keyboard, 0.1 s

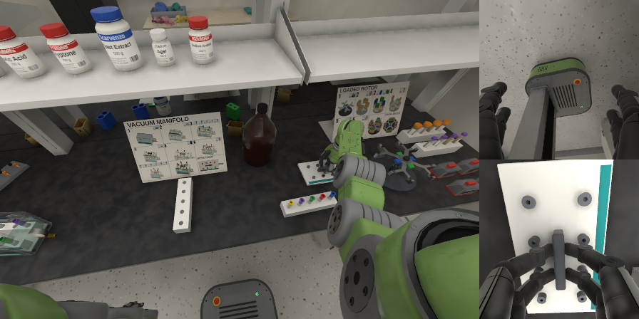R 433 742 537, 0 100 1, 15 1 -99, 7, tips 18 -11 146, 18 12 146, -18 13 145, -18 -11 145. L -441 989 -73, 29 96 -3, 12 0 99, 126, tips 18 74 147, 18 -74 147, -18 -74 147, -18 74 147. Base. Head -8 51. Camera 1683, 0 78 62, 100 0 0

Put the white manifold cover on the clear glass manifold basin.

R> a1 r4 x7
